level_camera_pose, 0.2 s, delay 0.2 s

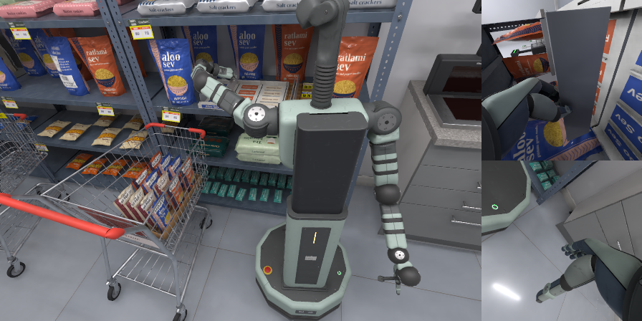R 562 1149 469, 11 97 -20, 37 15 92, 81, tips 13 -10 103, 18 89 104, 3 90 105, -11 90 102. L -102 621 1372, 24 67 70, -96 6 27, 0, tips 13 -33 104, 20 -46 105, 6 -46 106, -8 -36 47. Base. Camera 1631, -5 67 74, 100 8 0
R640787367511597480537515592081t500500500i500500500m500500500r500500500 L474655593524567570404506527000t500500500i500500500m500500500r500500500 B500500500

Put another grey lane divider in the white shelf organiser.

R640787367511597480537514592081 L474656593526565571405506529000t501490497i499505498m499505498
